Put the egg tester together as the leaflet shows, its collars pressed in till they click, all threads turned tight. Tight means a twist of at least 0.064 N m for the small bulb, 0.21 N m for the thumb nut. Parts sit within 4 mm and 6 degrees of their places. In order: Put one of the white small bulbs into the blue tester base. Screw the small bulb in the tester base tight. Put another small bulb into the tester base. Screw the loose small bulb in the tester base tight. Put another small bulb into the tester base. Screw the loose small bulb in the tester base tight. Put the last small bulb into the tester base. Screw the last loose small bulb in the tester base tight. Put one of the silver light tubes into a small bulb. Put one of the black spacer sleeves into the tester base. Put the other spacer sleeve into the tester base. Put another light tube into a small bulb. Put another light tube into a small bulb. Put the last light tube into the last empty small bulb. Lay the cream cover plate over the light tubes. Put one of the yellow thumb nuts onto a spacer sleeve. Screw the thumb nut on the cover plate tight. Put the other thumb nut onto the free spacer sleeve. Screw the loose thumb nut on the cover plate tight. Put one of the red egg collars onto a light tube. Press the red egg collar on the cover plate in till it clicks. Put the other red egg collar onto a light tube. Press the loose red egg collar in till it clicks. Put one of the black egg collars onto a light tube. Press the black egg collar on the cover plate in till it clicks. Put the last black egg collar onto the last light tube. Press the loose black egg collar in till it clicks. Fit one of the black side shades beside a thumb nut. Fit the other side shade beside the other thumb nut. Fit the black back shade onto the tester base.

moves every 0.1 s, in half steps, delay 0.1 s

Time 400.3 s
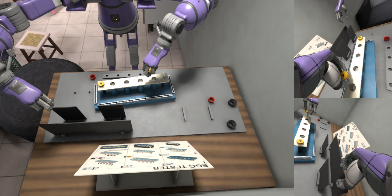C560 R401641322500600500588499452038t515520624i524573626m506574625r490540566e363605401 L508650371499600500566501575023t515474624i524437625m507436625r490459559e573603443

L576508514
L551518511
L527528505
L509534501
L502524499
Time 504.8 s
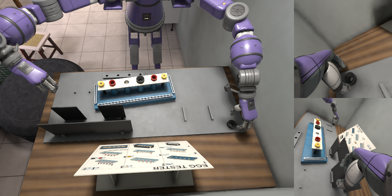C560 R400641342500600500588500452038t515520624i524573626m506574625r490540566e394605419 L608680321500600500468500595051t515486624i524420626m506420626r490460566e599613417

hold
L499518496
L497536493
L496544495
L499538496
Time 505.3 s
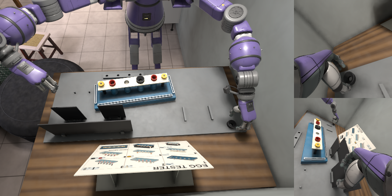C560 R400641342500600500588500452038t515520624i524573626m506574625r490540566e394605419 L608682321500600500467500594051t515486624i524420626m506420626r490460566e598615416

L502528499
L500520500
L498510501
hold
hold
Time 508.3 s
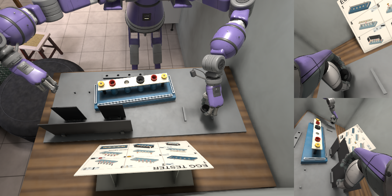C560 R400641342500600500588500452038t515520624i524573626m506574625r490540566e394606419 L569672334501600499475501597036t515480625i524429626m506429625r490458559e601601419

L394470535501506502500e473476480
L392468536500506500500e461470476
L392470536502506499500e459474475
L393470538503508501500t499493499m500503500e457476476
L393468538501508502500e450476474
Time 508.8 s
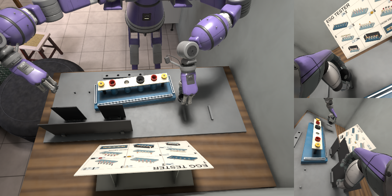C560 R400641342500600500588500452038t515520624i524573626m506574625r490540566e394606419 L540664344501600500480500598036t515480625i524429626m506429625r490458559e594595414

L394470537500506500500e443474474
L392470536500506500500e436478473
L392470536500506500500e431478475
L394470535500506500500e428478478
L396470537502506499500e425480481
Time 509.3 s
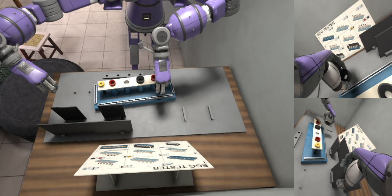C560 R400641342500600500588500452038t515520624i524573626m506574625r490540566e394605419 L511656354500600499486501599036t514480624i524429626m506429626r490458559e578589408

L393468538503508501500e420478485
L393470538501508502500t502494499i499504499m500504499
L398474536500506500500
L411488531500504500500
L427504523500504500500
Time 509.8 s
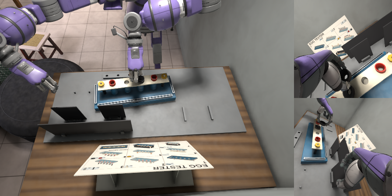C560 R400641342500600500588500452038t515520624i524573626m506574625r490540566e394606419 L483648364500600500492500600036t515481624i524430626m506429626r490458559e556584404

L458532514
L481550507e478522493
L494554502499502503500e489522493
L500544500
L502526499
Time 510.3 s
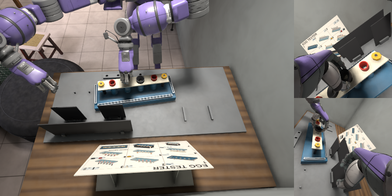C560 R400641342500600500588500452038t515520624i524573626m506574625r490540566e394606419 L475658366500600500494500600036t515481624i524430626m506429626r490458559e546588402

hold
hold
hold
L502502499500500511500
L501506497499500520500t499493499i500503499
L504510499498500522500
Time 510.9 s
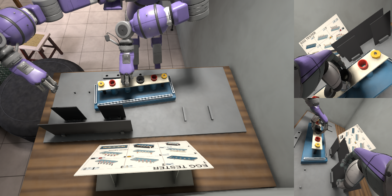C560 R400641342500600500588500452038t515520624i524573626m506574625r490540566e394606419 L475660366497600499494500600036t515481624i524430626m506429626r490458559e548591401

L506512500499500520500
L507508502500500513500
L506504500
L504502500
L504502500t501495500i500502500m500502500
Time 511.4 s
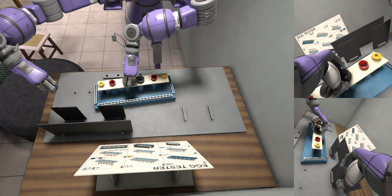C560 R400641342500600500588500452038t515520624i524573626m506574625r490540566e394606419 L476662366483599499493500600036t514481624i524430625m506429626r490458559e555594401

Lt500498500i500501500m500501500
Lt500501500i500499500m500499500
Lt500501500i500499500
Lt500502500i500498500m500498500
Lt500502500i500497500m500497500
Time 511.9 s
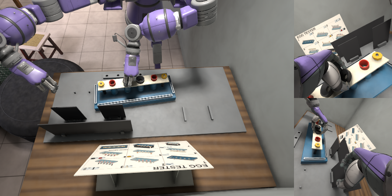C560 R400641342500600500588500452038t515520624i524573626m506574625r490540566e394606419 L477663366483599499494500600039t514482625i524428625m507428626r490458559e556594401

Lt500504500i500495500m500494500r500500501
Lt500502500m500495499r500501504
Lt501500500i500497500r500501505
Lr500501505
L500500500499500498500
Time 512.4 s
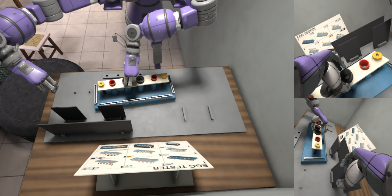C560 R400641342500600500588500452038t515520624i524573626m506574625r490540566e394606419 L477663366483599499494500600047t514485625i524423625m507422625r490459562e556594401

L496494501501500491500r500500502
L492488501502500482500e463478503
L488484502502500478500e453474505
L490484502502500476500
L494488502
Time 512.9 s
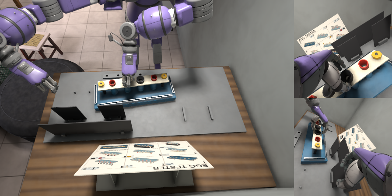C560 R400641342500600500588500452038t515520624i524573626m506574625r490540566e394606419 L476661366494600500494500600047t515484625i524423625m507422625r490460566e550591401

L498496501
hold
hold
Lt500497500i499503500m500503500
Lt500491500i499509500m500508500
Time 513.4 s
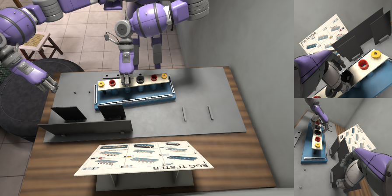C560 R400641342500600500588500452038t515520624i524573626m506574625r490540566e394606419 L475659367500600500494500600047t515484625i524423625m507422625r490460566e546590402

Lt500488500i500512500m500512500
Lt500495499i500503499m500502499
Lt501481495i499509498m499509497r500500498
Lt500498500i500502500m500503500r499500500
Lt501488497i499507499m500507499r500500499
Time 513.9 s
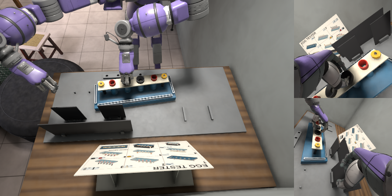C560 R400641342500600500588500452038t515520624i524573626m506574625r490540566e394606419 L475659367500600500494500600024t515471623i523433625m506431624r490460565e546590402

Lt499506502i501498501m500498502r500500501
Lt500496500i500502500m500502500
L500508500t499507502i501497501m500499501
L500516500499500498500
L500522500
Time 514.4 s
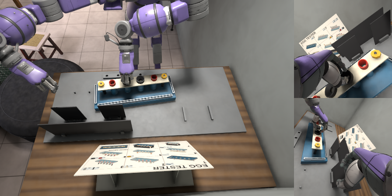C560 R400641342500600500588500452038t515520624i524573626m506574625r490540566e394606419 L475660367500600500494500600015t515466624i524437625m506436625r490460566e546590402

L500528500t500504501
L500534500t500504501i500497501m500498501
L502540499t500505501
L502542499i500496501e500526494
Lt501506501m500497501e497530493
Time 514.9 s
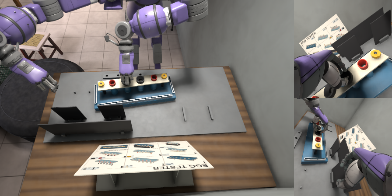C560 R400640342500600500588500452038t515520624i524573626m506574625r490540566e394606419 L475661366499600499493501600017t514469623i523437625m506436624r490460566e546591401

Lt501506502i501495502
Lt501505501i501496501m501497501
Lt502496500i500500501m500501500r500500499
Lt502489498i500503499m500505499r500500497
L501538504t503484496i499506499m500507498
L501526504t502488498i500504499m500504499r500500497
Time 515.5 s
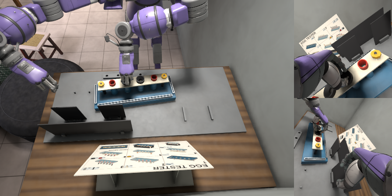C560 R400640342500600500588500452038t515520624i524573626m506574625r490540566e394606419 L475661366499600499493501600017t514470623i523438624m506438624r490460564e546593401

L503510501t502491498i500504499m500499500r500500497
L501500504t499511503i501496501m500492502r500500504
L500492506t499515503i501493502m500491502
L501490504t499517503i500486502m500488502r500500504
L500494500t500514501i500487501m500488501
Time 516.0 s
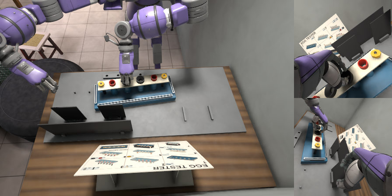C560 R400640342500600500588500452038t515520624i524573626m506574625r490540566e394606419 L475660367500600500494500600022t515471624i524434625m506434625r490460566e546592401

Li500492500
hold
Lt500502500
hold
hold
L500504500
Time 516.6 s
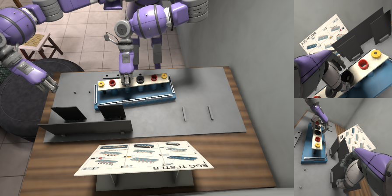C560 R400640342500600500588500452038t515520624i524573626m506574625r490540566e394605419 L475660367501600500494500600044t515482624i524423626m506423625r490460566e547592401

L500514500
L500524500e497506499
L500522500
L500514500
L500506500
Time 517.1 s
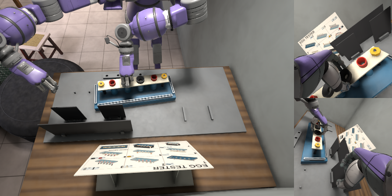C560 R400641342500600500588500452038t515520624i524573626m506574625r490540566e394606419 L475664367501600500494500600044t515483624i524423626m506423625r490460566e546593401

hold
L500502500t500497500i500504500m500503500
Lt500495500i500506500m500505500
Lt500495500i500506500m500505500
Lt500501500i500506500m500505500
Lt500498499i499502499m500501499
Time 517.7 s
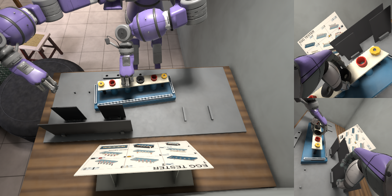C560 R400641342500600500588500452038t515520624i524573626m506574625r490540566e394605419 L476664366501600500494500600037t515480625i524428626m506428626r490460566e546594401

Lt501494499i499503499m500502499r500500498
Lt501493499r500500497
L500496500r500500497
L500492500r500500497
L500490500r500500497
L500490500
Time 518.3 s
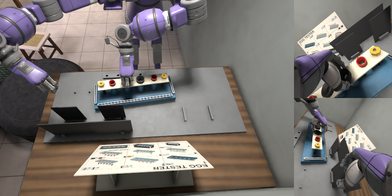C560 R400641342500600500588500452038t515520624i524573626m506574625r490540566e394606419 L476664367501600500494500600037t515479624i524428625m506428625r490460563e546594401

L500492500t500495499r500499498
hold
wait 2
Lt500497500i500502500m500501500
Lt500499500i500499500m500500501
Lt500501500m500499500
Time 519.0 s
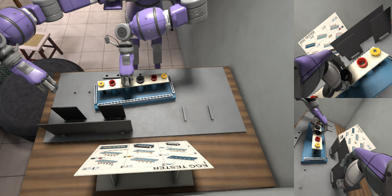C560 R400641342500600500588500452038t515520624i524573626m506574625r490540566e394605419 L475663366501600500494500600037t515480624i524428626m506427625r490459560e546593401

Lt500502500i500498500m500498500
Lt500502500i500498500m500497499
Lt500503500i500497500m500497500
Li500496500m500497500r500501503
Lr500501504
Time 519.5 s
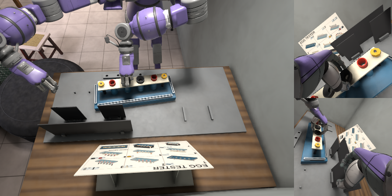C560 R400641342500600500588500452038t515520624i524573626m506574625r490540566e394606419 L475662366501600500494500600042t515482624i524425626m506425625r490459560e546593401

Lr500501505
hold
Lr500500502
hold
Lr500500501
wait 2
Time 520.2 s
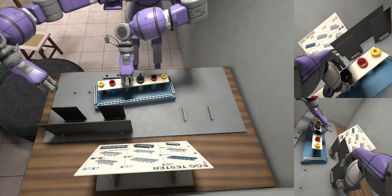C560 R400641342500600500588500452038t515520624i524573626m506574625r490540566e394606419 L476663367501600500494500600047t515484624i524422626m506422626r490460566e546593401

R500476500 L500476500
R503460497500504500500t500502500i500497500m500497500 L506454498
R510476486500526500500t500504500i500494500m500495500 L534452489500508500500
R518508474502548499500m500495500 L563464479500518500500e576476510
R523530466500564500500t500504500i500496500m500496500 L587474470500526500500e604486515
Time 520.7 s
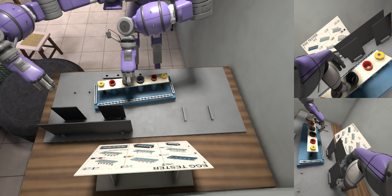C560 R401636340500600500581500441032t515523624i524569626m506570625r490540566e394604420 L480654365501600500498500600047t515484624i524422626m506422626r490460566e550589402

R527540464500568500500t500503500 L599482467500530500500e613494522
R525542465498568501500t500501500i500498500 L603484466501530502500
R525542465497566499500t501511498i499494498m500494498r500501498 L606484463503530501500
R524538467497560499500t500501500i500499500m500499500r501500500 L604488463502530499500
R521534471500554500500i500502500m500501500e505496492 L606486463500532500500e588512542
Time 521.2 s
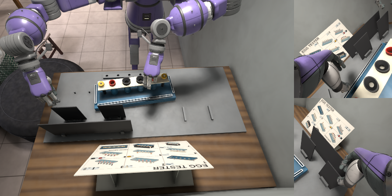C560 R407646330500600501533501406018t515530623i523563625m506564624r490541565e389607425 L507650356500600500525500597047t515484624i524422626m506422626r490460566e579589408

R515528477500540500500m500503501r500500501 L604486465500532500500e576512544
R511524485498530501500 L606484465500530500500e567518541
R505516492 L606486465500530500500e556524537
L604484463500532500500e544524531
R500504500500500500500 L604488463499532498500e531530520
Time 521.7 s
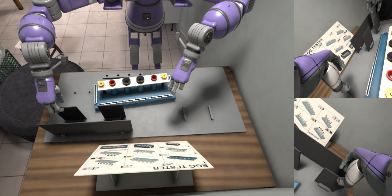C560 R411652326500600500506500400025t515527624i524566625m506567625r490540566e391607423 L535646346500600500551500586047t515484624i524422626m506422626r490460566e599593419

L602486464499532498500e519526512
L602486464499532498500e510522503
L598486465500530500500e499516496
L589488469500526500500
L578490473499524498500
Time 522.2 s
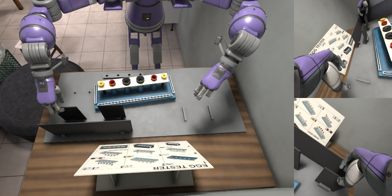C560 R411652326500600500506500400025t515527624i524566625m506567625r490540566e391607422 L562642337500600500573500569047t515484624i524422626m506422626r490460566e603600422

L563492479499520498500
L549494484499514498500
L528496490499508498500
hold
hold
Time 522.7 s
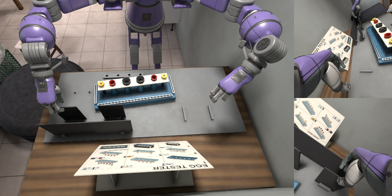C560 R411652326500600500506500400025t515527624i524566625m506567625r490540566e391607423 L574640333500600500581500558047t515484624i524422626m506422626r490460566e598602417

hold
hold
hold
R498502501
hold
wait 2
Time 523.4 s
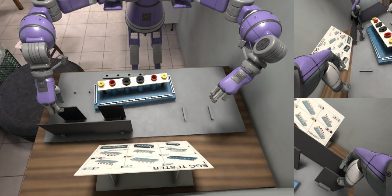C560 R410652326500600500506500400025t515527624i524566625m506567625r490540566e391607423 L574640333500600500581500558047t515484624i524422626m506422626r490460566e598602417

R501516502
R501534502
R501540502
R500534500
R500528500
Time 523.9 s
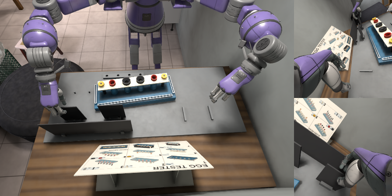C560 R411658326500600500506500400025t515527624i524566625m506567625r490540566e391609423 L574640333500600500581500558047t515484624i524422626m506422626r490460566e598602417

R500518500
R500508500
hold
R500500500
Rt500504500i500496500m500495500
hold
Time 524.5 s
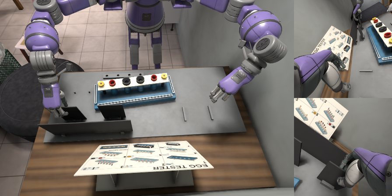C560 R411662326500600500506500400025t515527624i524566625m506566625r490540566e391611423 L574640333500600500581500558047t515484624i524422626m506422626r490460566e598602417

Rt500504500i500496500m500495500
Rt500503500i500496500m500495500
Rt500503500i500496500m500495500
Rt500503500i500496500m500495500
Rt500503500i500495500m500495500
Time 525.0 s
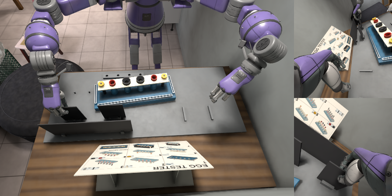C560 R411662326500600500506500400011t515533624i524559625m506558625r490540566e391611423 L574640333500600500581500558047t515484624i524422626m506422626r490460566e598602417

Rt500503500i500495500m500495500
Rt500504500i500495500m500495500
Rt500504500i500495500
Rt500501500i500499500m500499499
Rt500505498i499499499m500497498r500500499
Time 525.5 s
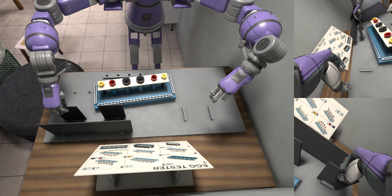C560 R411662326500600500506500400002t515536624i524553626m506552626r490540566e391611423 L574640333500600500581500558047t515484624i524422626m506422626r490460566e598602417

Rt501510496i499497498m499495497r500500497
Rt501512496i499495498m499494497
Rr500500497
R500500500m500493497r500500497
hold
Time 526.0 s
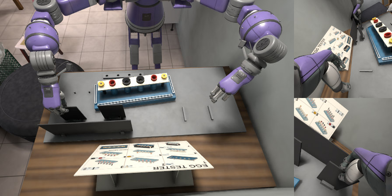C560 R411662326500600500506500400000t515537624i524552625m506552625r490541563e391611423 L574640333500600500581500558047t515484624i524422626m506422626r490460566e598602417

Rr500500497
hold
R500494500r500501497
R500484500
R500472500
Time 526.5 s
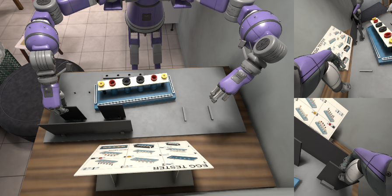C560 R411662326500600500506500400000t515537624i524552625m507552625r490541559e391611423 L574640333500600500581500558047t515484624i524422626m506422626r490460566e598602417

R500462500r500501498e501480502
R501454502
R503450503
R511458513500486500500 L500502500
R521468528498460501500
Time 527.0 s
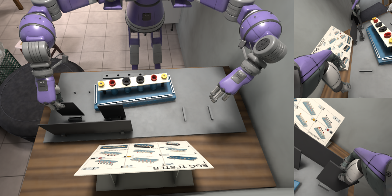C560 R411650327500600500507500400000t515537624i524552625m507551625r490542556e391607423 L574640333500600500581500558047t515484624i524422626m506422626r490460566e598601417

R530480540499440503500
R532484546499434503500
R535486547498434501500
R535488547498434501500
R535486547498432501500
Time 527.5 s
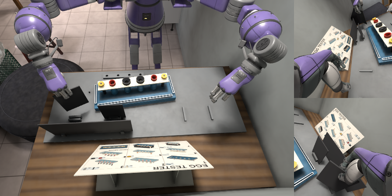C560 R418646336499600498552499415000t515537624i524552625m507551625r490542556e387607428 L574640333500600500581500558047t515484624i524422626m506422626r490460566e598601417

R537486548498432501500e500496500
R536488546498434501500
R535486549499432503500
R535488547499434503500
R534488545498436501500
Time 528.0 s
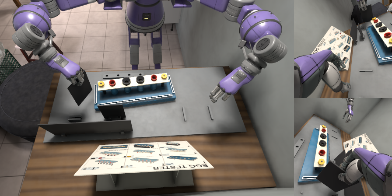C560 R427642349499600494592499461000t515537624i524552625m507551625r490542556e387607428 L574640333500600500581500558047t515484624i524422626m506422626r490460566e598601417

R533488543500438500500
R529490538501446502500e513492482
R521498528501460502500
R513510517501476502500
R507514508500488500500
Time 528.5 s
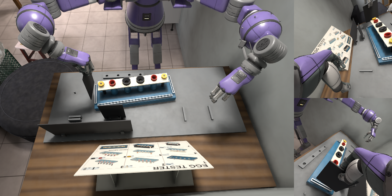C560 R435639359501600492599500510000t515537624i524552625m507551625r490542556e390607425 L574640333500600500581500558047t515484624i524422626m506422626r490460566e598601417

hold
hold
R500500500
hold
R500508500500498500500
R498520501500496500500
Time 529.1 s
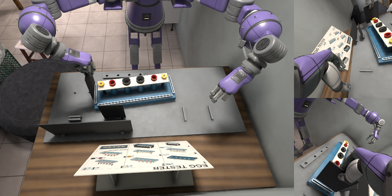C560 R436641360501600492599500516000t515537624i524552625m507551625r490542556e390608424 L574640333500600500581500558047t515484624i524422626m506422626r490460566e598601417

R498528501500494500500
R497528499500494500500
R500520500
R500508500500498500500
hold
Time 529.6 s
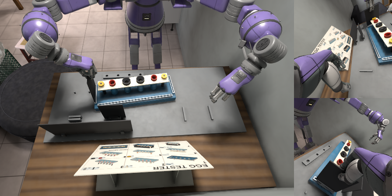C560 R436647360502600492598500520000t515537624i524552625m507551625r490542556e390610424 L574640333500600500581500558047t515484624i524422626m506422626r490460566e598601417

hold
R500502500
R500506500
R498508501
R498508501
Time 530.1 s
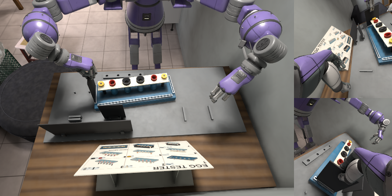C560 R436648360502600492598500521000t515537624i524552625m507551625r490542556e390610424 L574640333500600500581500558047t515484624i524422626m506422626r490460566e598601417

R500508500
R500508500
hold
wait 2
R499498503
R498498505497500499500
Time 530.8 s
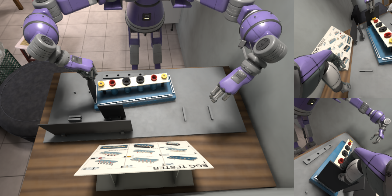C560 R436650360502600492598500520000t515537624i524552625m507551625r490542556e390611424 L574640333500600500581500558047t515484624i524422626m506422626r490460566e598601417

R498498507
R498500507
R498500505
R497502503
R498504501502500499500
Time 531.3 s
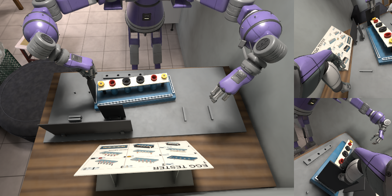C560 R435650362502600491598500520000t515537624i524552625m507551625r490542556e389611426 L574640333500600500581500558047t515484624i524422626m506422626r490460566e598601417

R499506498504500499500
R498508494503500497500
R497510493503500497500
R497510491506500498500i499497499m499493496r500501500
R498510488508500499500
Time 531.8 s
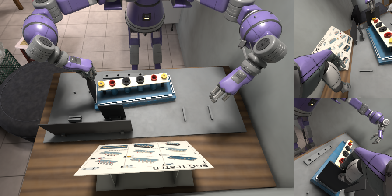C560 R435652361504600494598497520000t515537624i524552625m507551625r490542556e389612425 L574640333500600500581500558047t515484624i524422626m506422626r490460566e598601417

R501510487509500501500
R502508489507500502500
hold
hold
R499504498t500508497m499495497
